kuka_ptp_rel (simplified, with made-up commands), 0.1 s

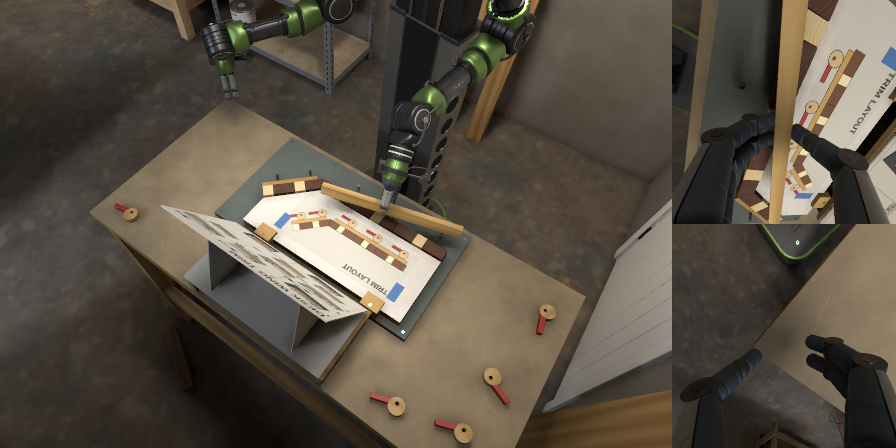R joints 21 -8 98 -39 -98 -80, 350 -398 88, 0 0 -100, 56 83 0, 48, tips 0 -33 146, 12 31 146, -12 32 146. L joints -1 -34 118 -31 -39 -136, 344 260 116, 20 5 -98, 88 44 20, 12, tips 0 14 144, 12 -15 146, -12 -15 146. Torso joints 823. Base. Camera 898 656 1094, -36 -39 -85, -72 69 -1

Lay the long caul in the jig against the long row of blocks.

R: GRIP(47.6)
L: PTP_REL {A1 -0.44, A2 -0.54, A3 -0.48, A4 -0.49, A5 1.70, A6 -0.05}
L: GRIP(0.0)
